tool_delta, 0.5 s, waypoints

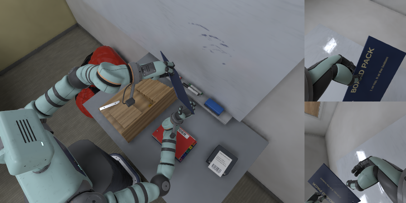R 87 712 331, -20 -98 5, 96 -18 21, 22, tips 13 22 105, 17 57 105, 4 57 105. L 19 503 356, 51 78 37, -80 59 -12, 0, tips 13 -33 104, 18 -44 105, 3 -43 105. Base. Camera 1872, -7 89 45, 100 8 0

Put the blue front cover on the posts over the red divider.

R490519573530497490501t500500500i501500500m500500500 L500500500t499484493i499507497m501507496 B500500500
